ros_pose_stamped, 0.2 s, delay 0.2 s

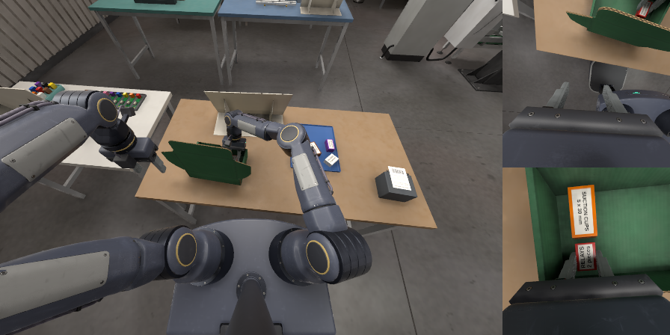R 518 90 29, -35 6 -93, 17 98 0, 35. L 290 310 330, 0 0 -100, -1 -100 0, 65. Base. Head 0 60. Camera 39 2 776, 50 0 -87, 0 -100 0
right_pose: {position: {x: 0.5180, y: 0.0903, z: 0.0289}, orientation: {x: -0.086, y: -0.979, z: -0.015, w: 0.182}}
right_gripper: {position: 0.0348}
left_pose: {position: {x: 0.2899, y: 0.3098, z: 0.3305}, orientation: {x: 1.000, y: -0.003, z: -0.002, w: 0.002}}
left_gripper: {position: 0.0648}
base: {forward: 0.0000, left: 0.0000, turn_left: 0.000}
head: {pan: 0.001, tilt: 1.050}

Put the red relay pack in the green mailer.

right_pose: {position: {x: 0.5191, y: 0.0905, z: 0.0271}, orientation: {x: -0.087, y: -0.980, z: -0.016, w: 0.180}}
right_gripper: {position: 0.0493}
left_pose: {position: {x: 0.2900, y: 0.3098, z: 0.3305}, orientation: {x: 1.000, y: -0.003, z: -0.002, w: 0.002}}
base: {forward: 0.0000, left: -0.0001, turn_left: -0.001}
